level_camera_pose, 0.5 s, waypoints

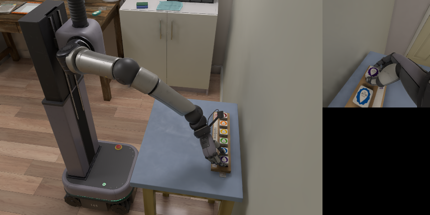R 224 811 663, 68 73 -8, -19 8 -98, 18, tips 12 18 105, 13 61 105, 5 36 62, -8 34 55. Base. Camera 851, -1 64 76, 100 1 0
R556703416568573492481508402018t500500500i500500500m500500500r500500500 B500500500

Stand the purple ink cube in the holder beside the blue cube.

R556704416564577495480511403016t501502499i500498500r500499500
